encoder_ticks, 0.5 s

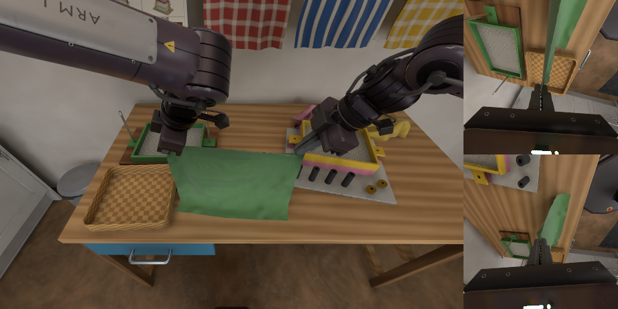R joints 114 64 -97 115 -70 21 56, 481 -171 245, 20 43 -88, -98 0 -22, 2. L joints 143 8 -131 107 -75 28 -99, 482 156 245, 20 42 -88, -98 1 -22, 2. Torso joints 686. Base. Head 0 47. Camera 135 -2 596, 68 0 -73, 0 -100 0
3342,2771,950,3358,1252,2281,2688,2,3673,2141,554,3262,1194,2366,922,2,686,0,0,2048,2047,2582

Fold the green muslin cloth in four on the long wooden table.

3401,2851,1010,3495,1206,2309,2759,0,3791,2178,601,3400,1192,2412,999,0,686,0,0,2048,2048,2583
